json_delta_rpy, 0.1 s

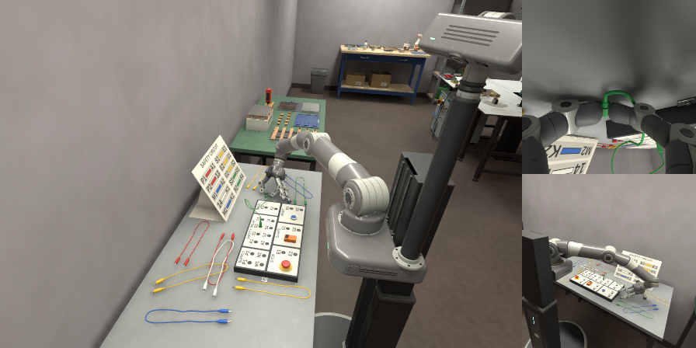R 428 -514 869, 23 58 -78, -85 51 13, 5, tips 0 -19 157, 30 120 161, 0 9 160, -30 119 162. Base. Camera 303 886 1844, 10 -85 -51, -99 -13 2

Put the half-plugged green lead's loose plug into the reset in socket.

{"arm": {"position": {"x": -0.1, "y": 0.0, "z": 4.1}, "grip": 0.00, "index": {"index_x": 0.0, "index_y": -0.8, "index_z": 1.6}, "middle": {"middle_x": 0.0, "middle_y": -1.8, "middle_z": -0.8}, "ring": {"ring_x": 0.0, "ring_y": -3.4, "ring_z": 1.8}}}
